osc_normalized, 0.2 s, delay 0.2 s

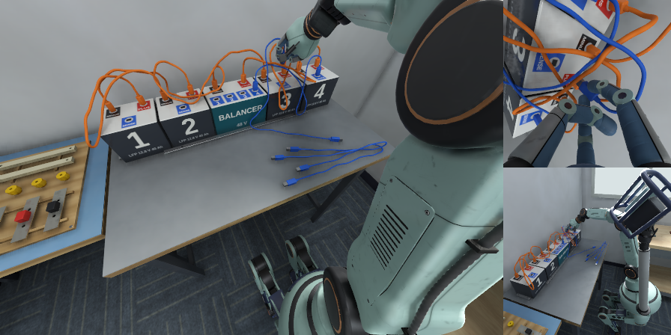R 615 -179 215, 73 -2 -68, 68 -4 73, 21, tips 0 28 102, 13 2 149, -13 2 149. Base. Camera 87 180 448, 54 -24 -81, -41 -91 0

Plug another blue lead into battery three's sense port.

[-0.005, -0.005, -0.060, 0.006, -0.003, 0.000, 0.92, 0.000, 0.000, 0.000, 0.000, 0.000, 0.000, 0.000, 0.000, 0.000, 0.000, 0.000, 0.000]
